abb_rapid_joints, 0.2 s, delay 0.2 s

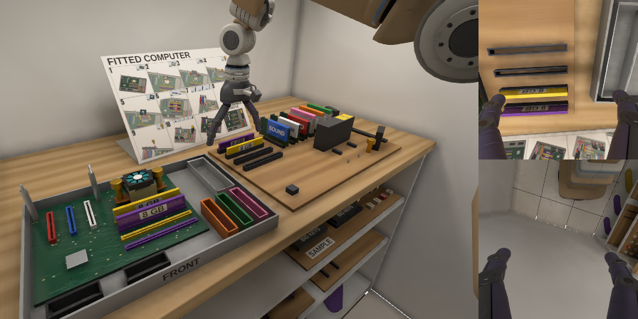R joints 153 4 -145 69 -85 71 35, 405 -243 379, 0 0 -100, 0 100 0, 126, tips 0 -74 146, 0 74 147. L joints 14 114 -50 84 -56 27 64, 165 695 87, 0 0 -100, -97 25 0, 126, tips 0 81 142, 0 -81 143. Torso joints 480. Base. Camera -356 288 378, 70 53 -49, 61 -79 2
T_ROB_R: MoveAbsJ [152.6,3.8,-145.3,69.0,-84.9,71.1,35.2], vmax, fine, tool0;
T_ROB_R: g_MoveTo 126.1;
T_ROB_R: Set_thumb [0.0,-74.4,146.1];
T_ROB_R: Set_index [0.0,73.6,146.7];
T_ROB_L: MoveAbsJ [14.1,114.0,-49.9,83.9,-56.3,26.6,64.4], vmax, fine, tool0;
T_ROB_L: g_MoveTo 126.1;
T_ROB_L: Set_thumb [0.0,81.4,142.1];
T_ROB_L: Set_index [0.0,-80.9,143.0];
Set_torso [479.7];
Set_base [0.0,0.0,0.0];

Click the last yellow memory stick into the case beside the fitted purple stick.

T_ROB_R: MoveAbsJ [152.7,4.0,-145.1,69.2,-85.0,71.0,35.3], vmax, fine, tool0;
T_ROB_L: MoveAbsJ [-8.4,106.9,-23.7,72.6,-61.4,25.4,63.5], vmax, fine, tool0;
T_ROB_L: Set_thumb [0.0,81.6,142.0];
T_ROB_L: Set_index [0.0,-81.3,142.8];
